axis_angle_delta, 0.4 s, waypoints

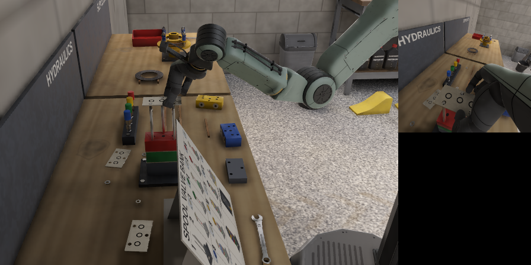R 727 249 254, 39 16 -91, 30 -95 -4, 29, tips 22 23 133, 21 89 133, 8 54 75, -14 52 67. Base. Camera 392 1202 733, 21 -84 -50, -97 -24 1

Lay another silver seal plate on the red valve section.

position: 0.0 0.0 -0.9; gripper: 1.3; thumb: 0.2 2.5 -0.9; index: 0.4 -2.3 -1.0; middle: 0.0 0.0 0.0; ring: 0.0 0.0 0.0
base: 0.0 0.0 0.0
